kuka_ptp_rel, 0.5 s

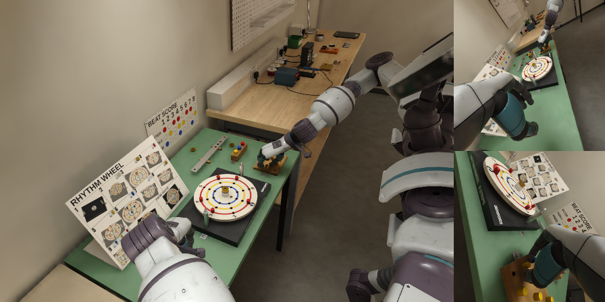R joints 112 73 -116 130 18 -44 49, 607 -284 37, 28 -22 -93, 80 59 10, 11, tips 21 36 153, 23 80 155, 9 54 93. L joints 96 83 -68 112 111 -62 -43, 597 388 215, 1 0 -100, -42 91 0, 42, tips 22 -27 153, 34 -89 154, 9 -89 154. Torso joints 445. Base. Camera 246 748 923, 39 -70 -60, -89 -46 -4

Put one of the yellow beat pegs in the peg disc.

R: GRIP(2.1)
R: SET_thumb({thumb_x -0.5, thumb_y 6.3, thumb_z 0.6})
R: SET_index({index_x 0.6, index_y -7.8, index_z 0.1})
